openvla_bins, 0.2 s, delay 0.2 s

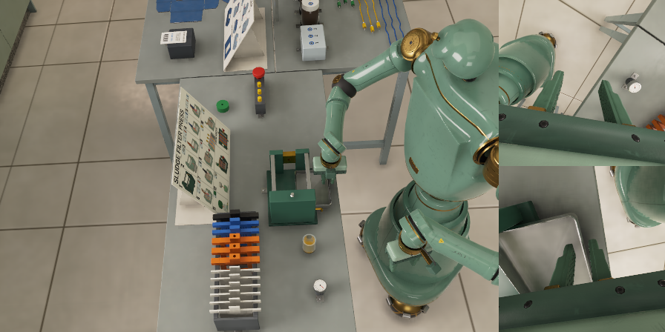R 282 51 1843, 6 56 83, 100 -4 -5, 20. L 424 271 1419, 7 58 81, -96 26 -11, 50. Base. Camera 1584, -7 -58 -81

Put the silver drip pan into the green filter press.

125 132 122 128 118 135 47 128 128 128 128 128 128 116 128 128 128
